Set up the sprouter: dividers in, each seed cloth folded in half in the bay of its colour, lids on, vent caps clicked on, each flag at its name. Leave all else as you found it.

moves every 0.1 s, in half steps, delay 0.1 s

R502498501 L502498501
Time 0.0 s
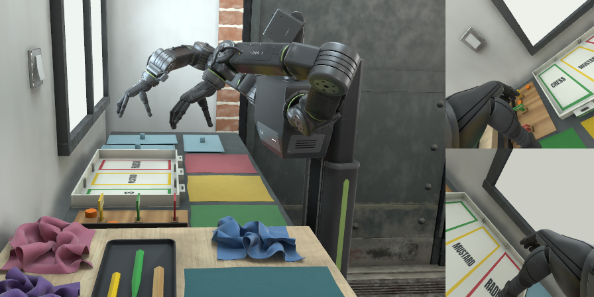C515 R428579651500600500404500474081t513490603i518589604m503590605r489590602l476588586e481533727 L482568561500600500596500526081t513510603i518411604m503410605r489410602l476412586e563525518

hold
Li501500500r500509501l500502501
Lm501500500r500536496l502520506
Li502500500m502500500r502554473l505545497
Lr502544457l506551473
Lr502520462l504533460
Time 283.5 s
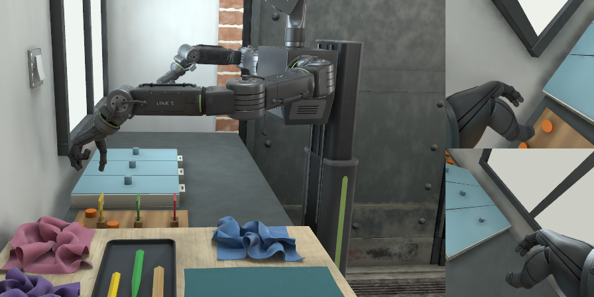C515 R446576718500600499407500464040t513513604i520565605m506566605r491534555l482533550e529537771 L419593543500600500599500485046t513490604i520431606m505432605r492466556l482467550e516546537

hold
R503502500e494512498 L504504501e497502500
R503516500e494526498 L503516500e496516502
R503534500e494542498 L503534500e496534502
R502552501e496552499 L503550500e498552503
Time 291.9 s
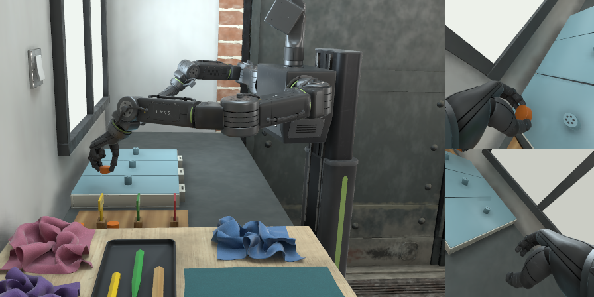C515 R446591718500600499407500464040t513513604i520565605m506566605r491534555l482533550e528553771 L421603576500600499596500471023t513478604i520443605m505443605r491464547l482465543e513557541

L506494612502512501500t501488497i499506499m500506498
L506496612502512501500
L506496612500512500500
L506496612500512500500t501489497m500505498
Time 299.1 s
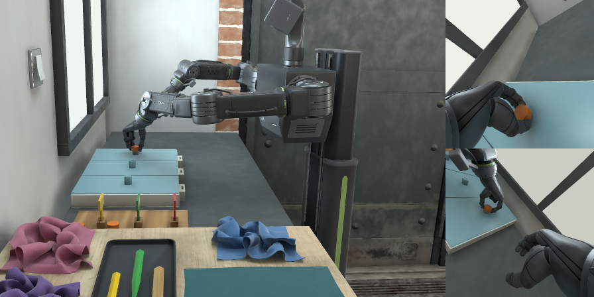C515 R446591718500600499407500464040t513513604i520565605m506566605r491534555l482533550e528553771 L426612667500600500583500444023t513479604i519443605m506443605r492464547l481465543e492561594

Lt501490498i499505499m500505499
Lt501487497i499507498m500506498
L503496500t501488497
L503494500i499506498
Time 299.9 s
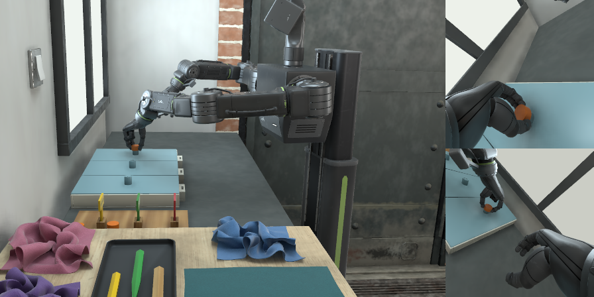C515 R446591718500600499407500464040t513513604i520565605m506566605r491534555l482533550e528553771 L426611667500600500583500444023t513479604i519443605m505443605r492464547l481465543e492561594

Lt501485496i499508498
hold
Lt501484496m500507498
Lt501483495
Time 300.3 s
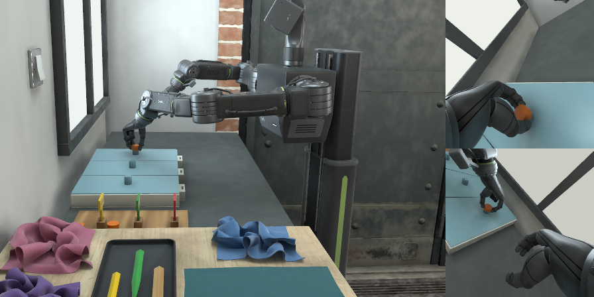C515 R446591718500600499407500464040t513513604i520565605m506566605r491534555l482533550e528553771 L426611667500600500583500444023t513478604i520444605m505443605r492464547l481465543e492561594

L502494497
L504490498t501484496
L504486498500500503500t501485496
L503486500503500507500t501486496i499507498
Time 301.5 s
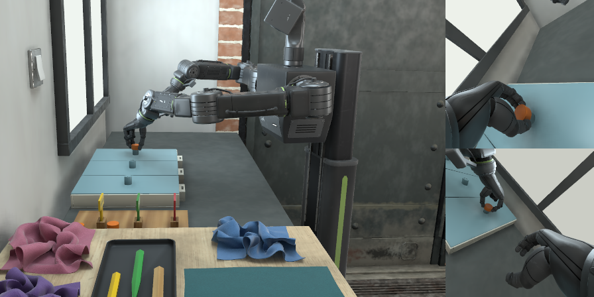C515 R446591718500600499407500464040t513513604i520565605m506566605r491534555l482533550e528553771 L426611667496600500583503444023t513479604i520443605m505443605r492464547l481465543e492561593

L502508497
L502506497t501492498i499504499m500504498e501518506
hold
L503502500t500493499l501500501
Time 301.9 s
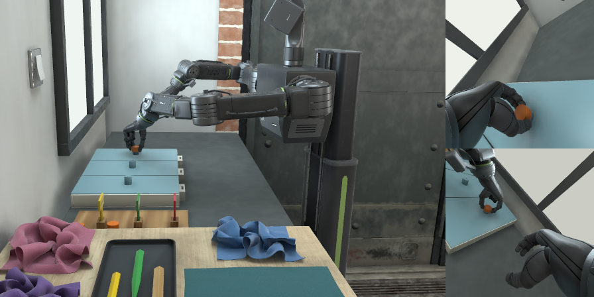C515 R446591718500600499407500464040t513513604i520565605m506566605r491534555l482533550e528553771 L426612667496600500583503444024t513479604i520443606m505443605r492464547l481465543e492562593

Lt500491498i500505499
Lt501487497i499506498m500506498
Li499507498
Li499506498l500500499
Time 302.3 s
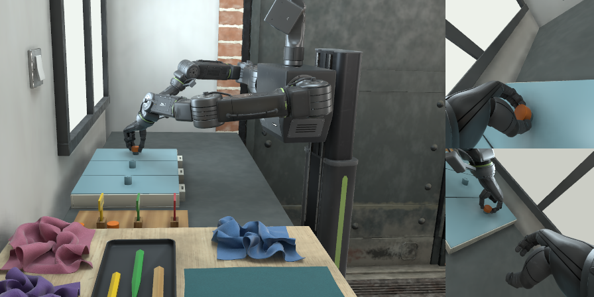C515 R446591718500600499407500464040t513513604i520565605m506566605r491534555l482533550e528553771 L426613667496600500583503444023t513479604i520443605m505443605r492464547l482465544e492564593

Lt500493498i500503499m500503499
Lt500501500i500500501m500500501l500500501
Li500499500m500499500l500500501
Lt500502500i500498500m500498500
L502498497t500502500m500498499
Lt500503500i500497500m500497500
Lt500504500i500495500m500496500r500500501l500500501
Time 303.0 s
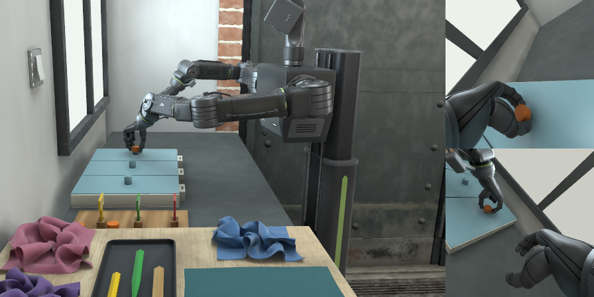C515 R446591718500600499407500464040t513513604i520565605m506566605r491534555l482533550e528553771 L426613667496600500583503444029t513481604i520441605m505440605r492464547l482465544e492564593

Lr500502505l501502503
L503498500
Lr500501502l500501502
Lr500500502l500500501
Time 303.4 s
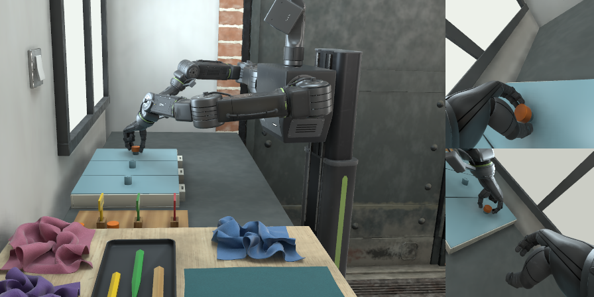C515 R446591718500600499407500464040t513513604i520565605m506566605r491534555l482533550e528553771 L426613667496600500583503444036t512485604i520436605m505437605r492466552l482467547e492564593

L503496500l500500501
L503490500r500501502l500500501
L503484500r500500502l500500501
L503482500500500497500l500500501
L501480498499500494500l500500501
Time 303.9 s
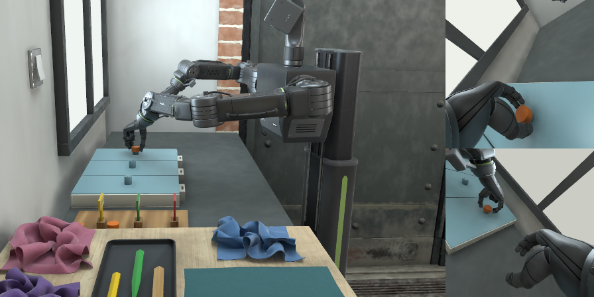C515 R446591718500600499407500464040t513513604i520565605m506566605r491534555l482533550e528553771 L426611667496600500583503444036t513485604i520436605m505437605r492466554l482467548e492563593

L501480498499500492500r500500501l501500501
L501480498l501500501
L503482500
Ll500500501
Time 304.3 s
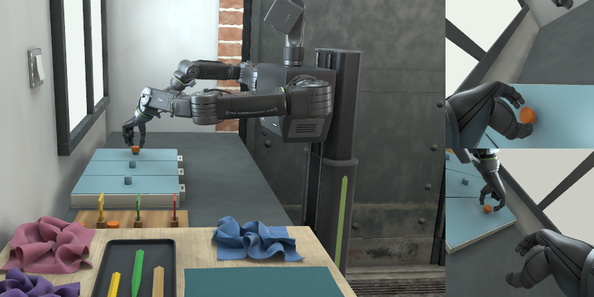C515 R446591718500600499407500464040t513513604i520565605m506566605r491534555l482533550e528553771 L426608667500600500583500444036t513485604i520436605m505437605r492466555l482467549e492561594

hold
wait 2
Lt500495500i500505500m500505500
hold
Lt500495500i500505500m500505500
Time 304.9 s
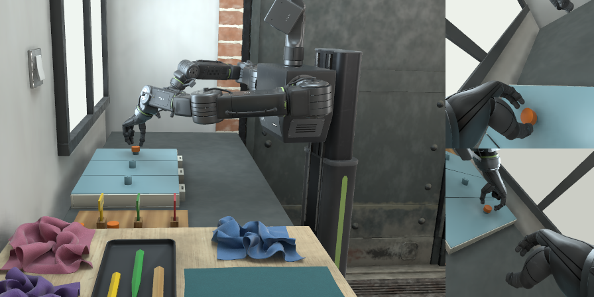C515 R446591718500600499407500464040t513513604i520565605m506566605r491534555l482533550e528553771 L426607667500600500583499444035t513484604i520437605m505438605r492466555l482467550e492561594

Lt500496500i500505500m500505500
Lt500496500i500505500m500505500
Lt500496500i500505500m500505500
Lt500496500i500506500m500505500
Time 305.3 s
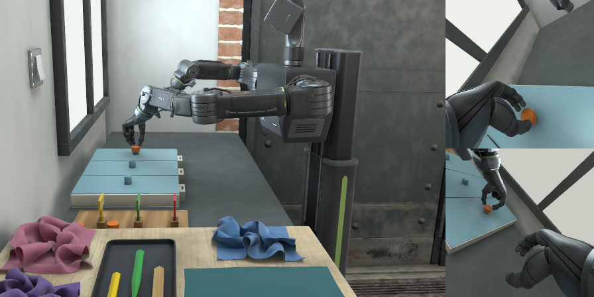C515 R446591718500600499407500464040t513513604i520565605m506566605r491534555l482533550e528553771 L426607667500600500583499444022t513479604i520444605m505444605r492466555l482467550e492561594

Lt500496500i500506500m500505500
Lt500496500i500506500m500505500
Lt500496500m500504500
Lt500495500
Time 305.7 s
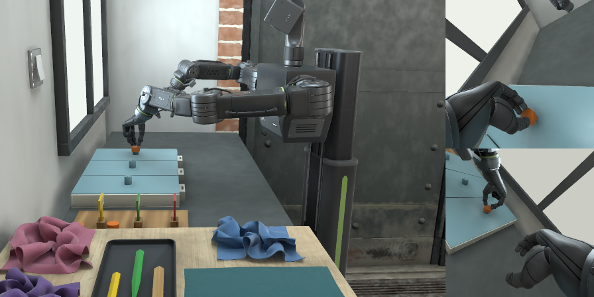C515 R446591718500600499407500464040t513513604i520565605m506566605r491534555l482533550e528553771 L426607667500600500583499444011t513474604i520451606m505451605r492466555l482467550e492561594

Lt500495500
Lt500493498i499504499m500504499
Lt500498500i500501500m500501500
hold
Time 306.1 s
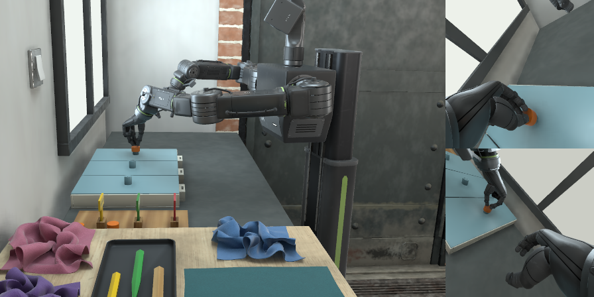C515 R446591718500600499407500464040t513513604i520565605m506566605r491534555l482533550e528553771 L426607667500600500583499444002t513468604i520454605m505454605r492466555l482467550e492561594

Li500498500
Lm500499500
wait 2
L503502500
L503506500
L504510498
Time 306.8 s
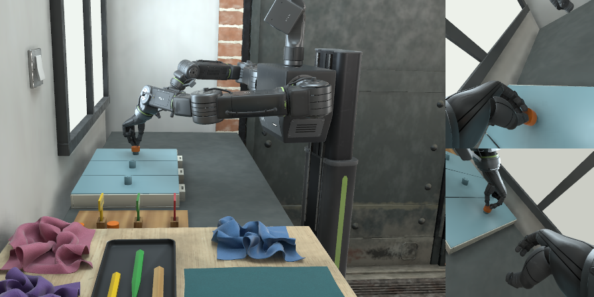C515 R446591718500600499407500464040t513513604i520565605m506566605r491534555l482533550e528553771 L426608667500600500583499444002t513468605i520453605m505453605r492466555l482467550e492561594

L504510498
L504508498
L501512498
L501514498
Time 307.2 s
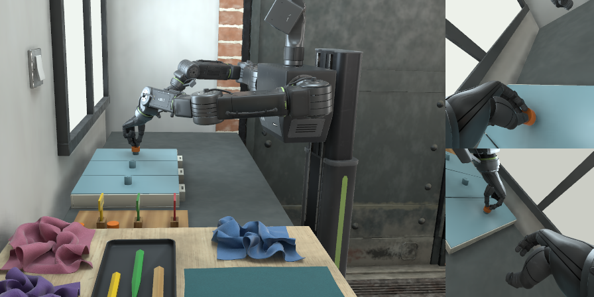C515 R446591718500600499407500464040t513513604i520565605m506566605r491534555l482533550e528552771 L426608667500600500583500444002t513467604i520453605m505453605r492466555l482467550e492561594

L501518498500500500500t500501500
L502520497
L502520497m500499501
Li501500501
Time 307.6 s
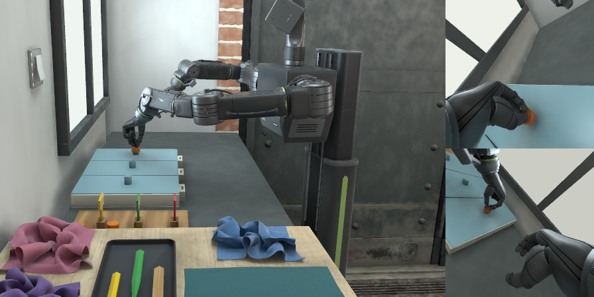C515 R446591718500600499407500464040t513513604i520565605m506566605r491534555l482533550e528552771 L426609667500600500583500444002t513468604i520454605m505454604r492466555l482467550e492562595

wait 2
Lt499500500m500498501
Li500498500
Li500498501m500497502
L502516497
L502512497i501498501
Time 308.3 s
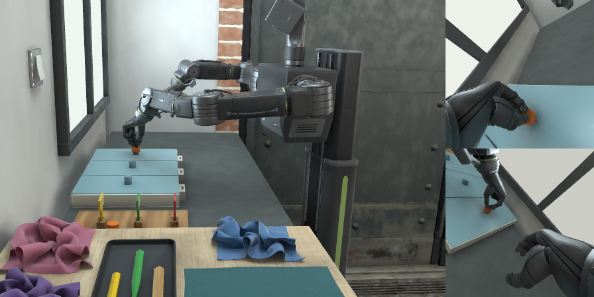C515 R446591718500600499407500464040t513513604i520565605m506566605r491534555l482533550e528553771 L426609667499600500583501444002t513468604i520454605m505454605r492466555l482467550e492562595

L502506497
L502500497
L504496498i501497500
L504492498m500497501
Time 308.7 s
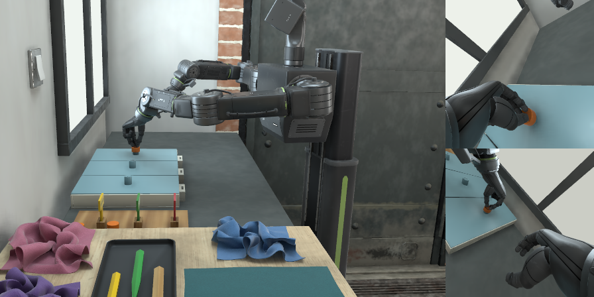C515 R446591718500600499407500464040t513513604i520565605m506566605r491534555l482533550e528553771 L426609667500600500583500444002t513468604i520454605m505454605r492466555l482467550e492562594

L504490498
Li499501500m500499500
Lm500502499
hold
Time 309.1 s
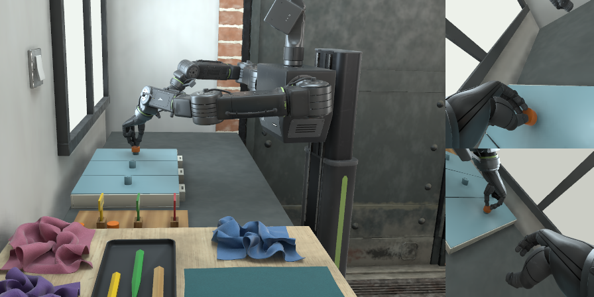C515 R446591718500600499407500464040t513513604i520565605m506566605r491534555l482533550e528553771 L426608667500600500583500444005t512468604i521452606m505451606r492466555l482467550e492561594

hold
L503498500t500506500i500494500m500495500
Lt500511500i500489500m500489500
Lt501516500i500484500m500484500
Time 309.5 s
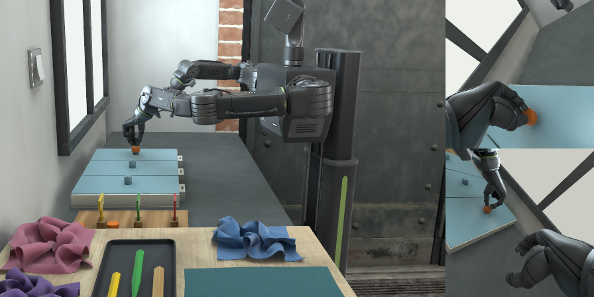C515 R446591718500600499407500464040t513513604i520565605m506566605r491534555l482533550e528553771 L426607667500600500583500444008t512471604i520450605m505450605r492466555l482467550e492561594

Lt500513500i500487500m500487500
hold
Lt500504500
hold
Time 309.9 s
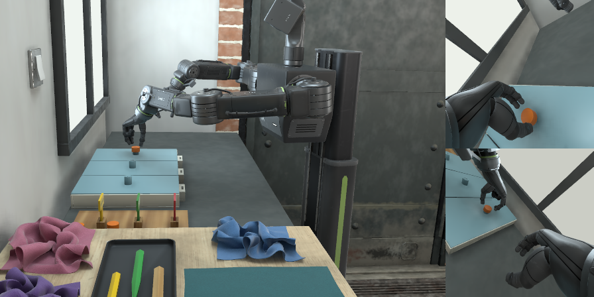C515 R446591718500600499407500464040t513513604i520565605m506566605r491534555l482533550e528553771 L426607667500600500583500444038t512486604i520435605m505435606r492466555l482467550e492561594

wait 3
L501506498
L502514497
L504520498
L504520498
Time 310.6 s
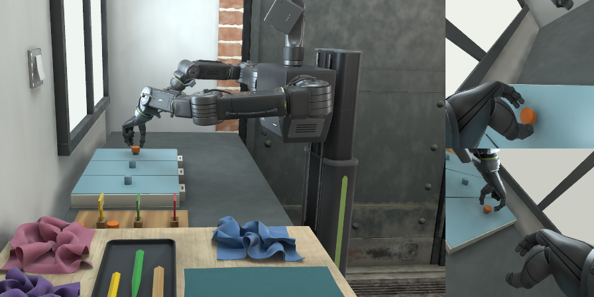C515 R446591718500600499407500464040t513513604i520565605m506566605r491534555l482533550e528553771 L426609667500600500583500444039t512486604i520435605m505435606r492466555l482467550e492562594

L503516500
L501512498
L503508500
hold
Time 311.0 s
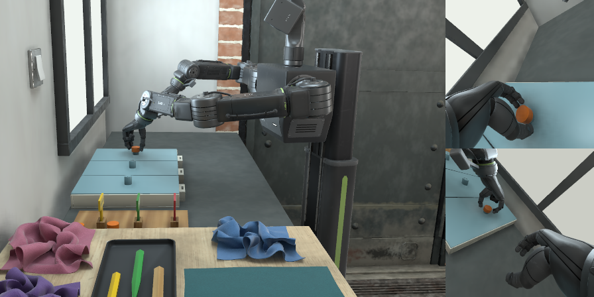C515 R446591718500600499407500464040t513513604i520565605m506566605r491534555l482533550e528553771 L426612667500600500583500444039t512486604i520435605m505435606r492466555l482467550e492564595

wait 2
Lt500496500i500503500m500503500
Lt500494500i500505500m500505500
Li500505500m500505500
Lt500495500i500505500m500505500
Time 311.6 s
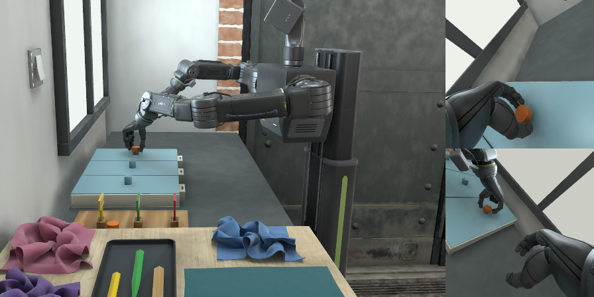C515 R446591718500600499407500464040t513513604i520565605m506566605r491534555l482533550e528553771 L426612667500600500583500444033t513483604i520438605m505438606r492466555l482467550e492564595

Lt500495499i500503499m500503499
Lt501483496i499509498m500508497r500500498l500500498
Lt502475491i499512496m500512495
Lt502478492i499511497r500500497l501500498
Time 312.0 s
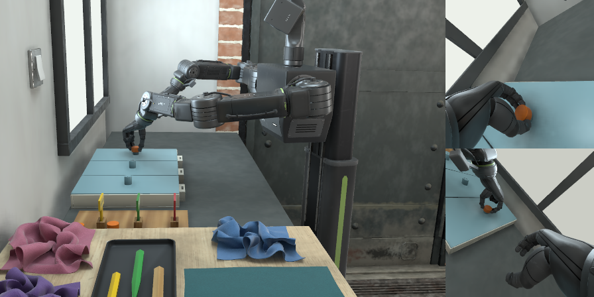C515 R446591718500600499407500464040t513513604i520565605m506566605r491534555l482533550e528553771 L426612667500600500583500444023t512478604i520443605m505442605r492466554l482467549e492564595

Lt502480493l501500498
Lt502483495i498509498m499510497r500500498
Lt502485496i499508499m499508498r500500498l500500498
Lt502488497i499506499m499507498r500500498l500500498
Lt501492498i499504499m500505499r500500498
Lt501495499i499502499m500503499r500500498l500499498
L502496497t501497499r500499499l500499499
L502494497t501497500i500502500m500502500l500499500
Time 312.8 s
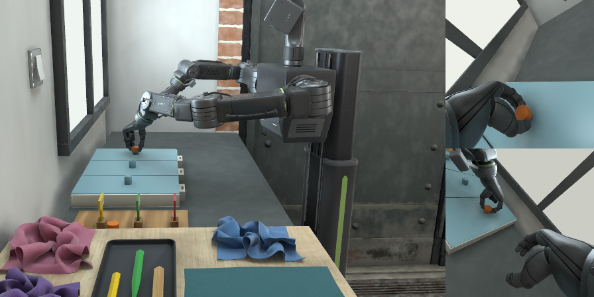C515 R446591718500600499407500464040t513513604i520565605m506566605r491534555l482533550e528553771 L426612667500600500583500444024t512479604i520442605m505442605r492467549l482466544e492564595

L501492498t501495499i500503500m500503499
L503492500t501490498i499505499m500505498r499499500
Li499504499r499499499l500500499
Lt501491498m500504499
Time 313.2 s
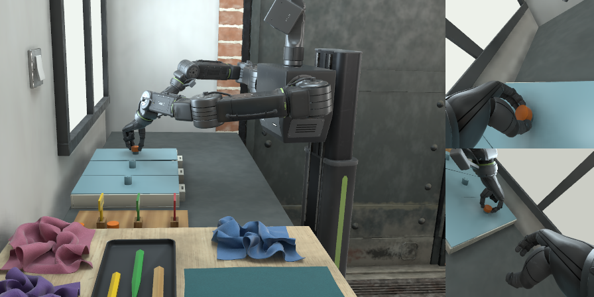C515 R446591718500600499407500464040t513513604i520565605m506566605r491534555l482533550e528553771 L426612667500600500583500444024t513479604i520443605m505443605r492465549l482466545e492564595

Lt501492498r500499499
Lt501493498
Lt500494499i500503499
Lm500503499r500500501l500500501
